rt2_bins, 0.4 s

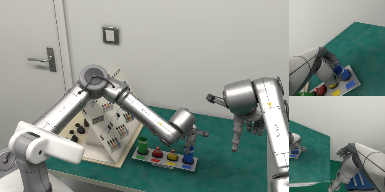R 623 -251 317, 0 0 -100, 100 0 0, 104, tips 9 -10 133, 25 112 135, 7 113 135, -11 113 131. L 709 0 86, 0 0 -100, -90 -43 0, 24, tips 15 -28 134, 26 -69 135, 7 -69 136, -11 -47 60. Base. Camera -204 -595 959, 64 59 -50, 68 -73 0

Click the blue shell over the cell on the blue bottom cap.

0 128 128 128 128 128 128 0 128 128 128 128 128 128 128 128 128 128 128 128 127 136 145 128 128 129 151 127 136 128 128 119 128 128 119 128 128 129 132 128 128 128
